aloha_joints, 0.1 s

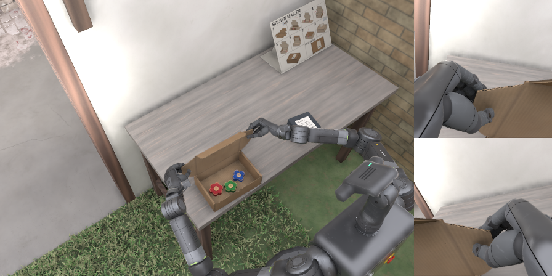R joints 68 39 -62 106 27 -45 104, 617 -49 963, 35 76 -56, 94 -29 19, 0, tips 16 38 125, 21 52 126, 4 53 125, -13 53 122, -27 51 110. L joints 46 43 -13 86 79 -53 30, 637 273 962, 25 -79 -56, -97 -17 -19, 9, tips 15 -34 124, 21 -59 125, 4 -57 125, -12 -60 121, -28 -59 109. Torso joints 217. Base. Camera -1 580 2153, 49 -32 -81, -59 -81 -3
[0.796, 0.743, -0.230, 1.509, 1.372, -0.921, 0.520, 0.09, 0.015, -0.034, 0.124, 0.021, -0.059, 0.125, 0.004, -0.057, 0.125, -0.012, -0.060, 0.121, -0.028, -0.059, 0.109, 1.191, 0.687, -1.084, 1.842, 0.472, -0.787, 1.821, 0.00, 0.016, 0.038, 0.125, 0.021, 0.052, 0.126, 0.004, 0.053, 0.125, -0.013, 0.053, 0.122, -0.027, 0.051, 0.110, 0.217, 0.000, 0.000, 0.000]

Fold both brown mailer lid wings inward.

[0.796, 0.743, -0.230, 1.509, 1.372, -0.921, 0.520, 0.01, 0.015, -0.038, 0.124, 0.021, -0.055, 0.125, 0.004, -0.052, 0.125, -0.012, -0.056, 0.121, -0.028, -0.054, 0.109, 1.191, 0.686, -1.084, 1.841, 0.471, -0.788, 1.822, 0.00, 0.016, 0.053, 0.118, 0.020, 0.045, 0.122, 0.005, 0.050, 0.124, -0.013, 0.051, 0.122, -0.027, 0.050, 0.110, 0.217, 0.000, 0.000, 0.000]
